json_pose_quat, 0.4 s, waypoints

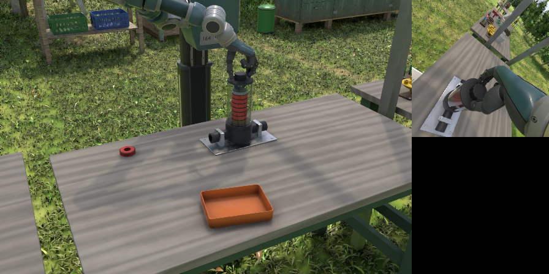R 387 -8 260, 0 1 -100, -3 100 1, 48, tips 15 15 125, 23 78 126, 6 78 125, -10 40 66, -22 39 60. Base. Camera 1605 -613 738, -82 32 -47, 37 93 -1
{"arm": {"position": [0.387, -0.008, 0.260], "rotation": [0.002, -0.016, 1.000, 0.005], "gripper": 0.048, "thumb": [0.015, 0.015, 0.125], "index": [0.023, 0.078, 0.126], "middle": [0.006, 0.078, 0.125], "ring": [-0.010, 0.040, 0.066], "little": [-0.022, 0.039, 0.060]}, "base": [0.000, 0.000, 0.000]}

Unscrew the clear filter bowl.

{"arm": {"position": [0.388, -0.008, 0.260], "rotation": [0.001, -0.035, 0.999, 0.005], "gripper": 0.035, "thumb": [0.015, 0.025, 0.124], "index": [0.023, 0.069, 0.125], "middle": [0.006, 0.070, 0.125], "little": [-0.021, 0.039, 0.060]}}
